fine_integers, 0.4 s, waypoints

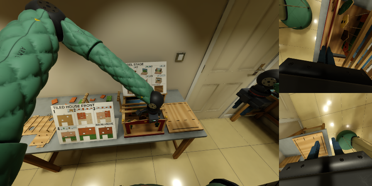R 435 -622 292, 0 0 -100, -100 0 0, 40. L 479 -118 189, 8 1 -100, 100 0 8, 3. Base. Camera 143 -16 722, 76 -7 -65, -9 -100 -1
43485,-62227,29160,-22213,22166,8,4000,47856,-11790,18866,21833,21795,969,347,0,0,0

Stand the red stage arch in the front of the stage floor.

43439,-62248,29171,-22154,22183,88,4000,49758,-11747,18549,22248,22203,28,0,-4,30,5
